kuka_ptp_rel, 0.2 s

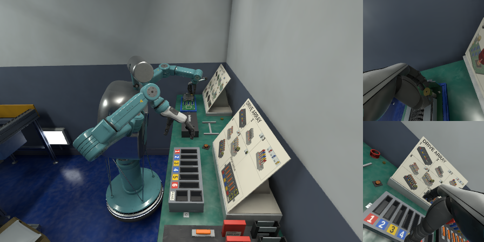R joints 85 118 -22 134 106 -89 47, 339 -420 240, 0 0 -100, 94 -35 0, 96, tips 15 -12 123, 21 106 124, 4 106 125. L joints 126 44 -115 73 81 -109 136, 590 445 65, 1 0 -100, 40 -91 0, 23, tips 15 -27 124, 24 -64 125, 6 -66 125. Torso joints 135. Base. Camera 255 -1069 701, 13 85 -52, 99 -17 -3

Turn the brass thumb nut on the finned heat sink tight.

R: PTP_REL {A1 0.11, A2 0.05, A3 -0.15, A4 -0.02, A5 0.00, A6 0.04, A7 -0.09}
L: PTP_REL {A1 -0.04, A2 0.20, A3 -0.01, A4 0.67, A5 -0.32, A6 0.28, A7 -0.13}
L: GRIP(10.2)
L: SET_thumb({thumb_x 0.1, thumb_y -4.6, thumb_z 0.0})
L: SET_index({index_x -0.1, index_y 2.8, index_z -0.3})
L: SET_middle({middle_x 0.0, middle_y 2.0, middle_z 0.0})
